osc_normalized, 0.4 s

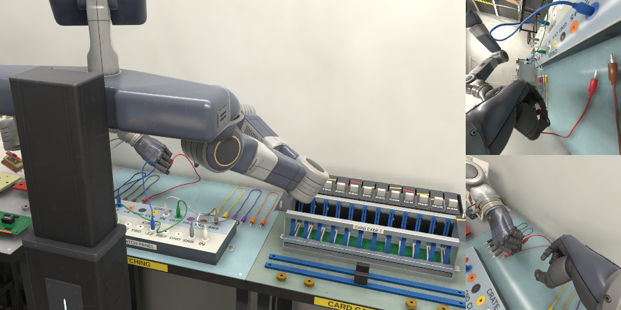R 507 0 153, -29 42 -86, 89 45 -8, 12, tips 15 28 124, 15 66 125, 7 43 74, -10 40 66, -21 39 60. L 524 108 91, 48 -45 -75, 66 75 -2, 0, tips 18 -38 106, 19 -51 107, 7 -45 63, -10 -43 56, -22 -42 51. Base. Camera -829 -551 787, 88 28 -39, 31 -95 1

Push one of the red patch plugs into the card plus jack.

[0.283, 0.219, -0.066, 0.314, 0.274, -0.062, 0.75, 0.000, 0.000, 0.000, 0.000, 0.000, 0.000, 0.000, 0.000, 0.000, 0.000, 0.000, 0.000, 0.000, 0.000, 0.000, 0.069, -0.027, 0.042, -0.168, -0.193, -0.225, 1.00, 0.000, 0.000, 0.000, 0.000, 0.000, 0.000, 0.000, 0.000, 0.000, 0.000, 0.000, 0.000, 0.000, 0.000, 0.000, 0.000, 0.000, 0.000]
